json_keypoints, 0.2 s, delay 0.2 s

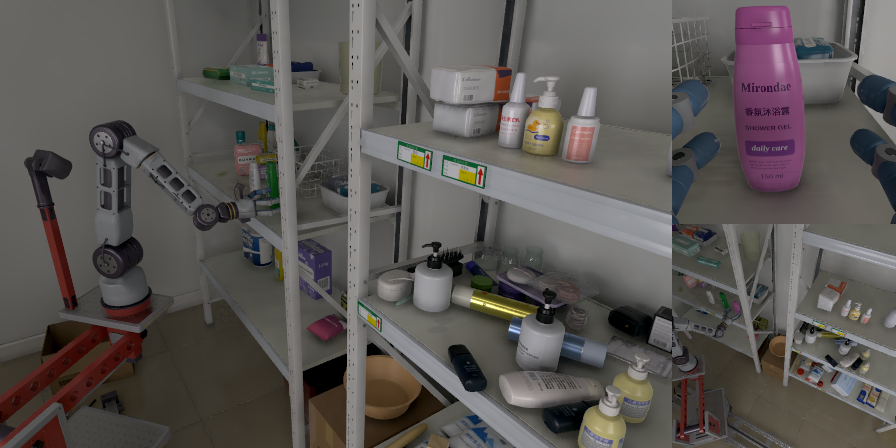R 535 -520 93, 76 -65 6, -65 -76 -1, 87, tips 19 -52 146, 18 51 147, -18 51 147, -18 -51 147. Base. Camera -880 -1151 627, 89 26 -38, 28 -96 0
{"arm": {"points": [444.1, -441.7, 86.0, 569.7, -479.4, 93.7, 500.0, -560.3, 93.1], "thumb": [18.5, -51.8, 146.4], "index": [18.4, 51.1, 146.9], "middle": [-18.4, 51.1, 146.7], "ring": [-18.4, -51.1, 146.5]}, "base": [0.0, 0.0, 0.000]}

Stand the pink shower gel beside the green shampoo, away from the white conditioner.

{"arm": {"points": [382.1, -427.3, 177.8, 505.2, -466.5, 150.9, 430.0, -546.5, 147.5], "thumb": [18.5, -53.1, 146.4], "index": [18.4, 52.6, 146.8], "middle": [-18.4, 52.7, 146.6], "ring": [-18.4, -52.9, 146.4]}, "base": [-0.1, 0.0, 0.000]}
